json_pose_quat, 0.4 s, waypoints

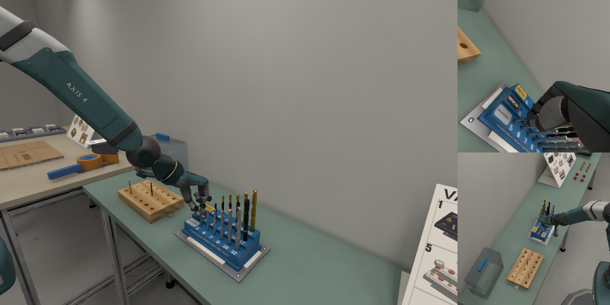R 468 -315 96, -2 -27 -96, 94 -34 7, 0, tips 16 39 125, 16 54 126, 7 44 66. Base. Camera 15 -613 460, 85 40 -33, 44 -90 2
{"arm": {"position": [0.468, -0.315, 0.096], "rotation": [0.106, 0.814, 0.564, -0.088], "gripper": 0.000, "thumb": [0.016, 0.039, 0.125], "index": [0.016, 0.054, 0.126], "middle": [0.007, 0.044, 0.066]}, "base": [0.000, 0.000, 0.000]}

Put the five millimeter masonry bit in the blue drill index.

{"arm": {"position": [0.469, -0.315, 0.091], "rotation": [0.106, 0.814, 0.564, -0.087], "thumb": [0.017, 0.043, 0.124], "index": [0.017, 0.050, 0.125], "middle": [0.007, 0.044, 0.067]}}
